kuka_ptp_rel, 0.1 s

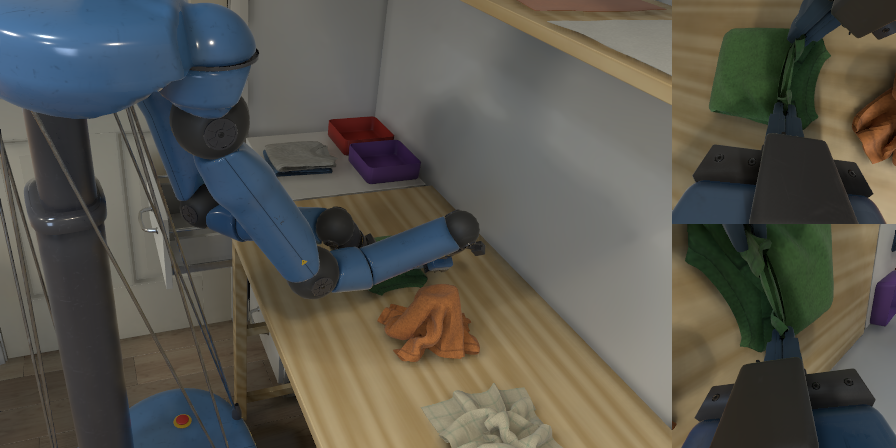R joints 1 24 78 39 -96 -164, 595 -86 822, 7 62 -78, 16 77 62, 5. L joints -53 14 93 -38 -94 38, 477 -76 824, 59 25 -77, -3 -95 -32, 5. Torso joints 622. Base. Camera -168 -1078 1665, 41 75 -52, 90 -44 7

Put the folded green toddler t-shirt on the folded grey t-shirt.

R: GRIP(0.0)
L: PTP_REL {A1 0.04, A2 0.04, A3 -0.11, A4 0.01, A5 0.07, A6 0.01}
L: GRIP(0.0)
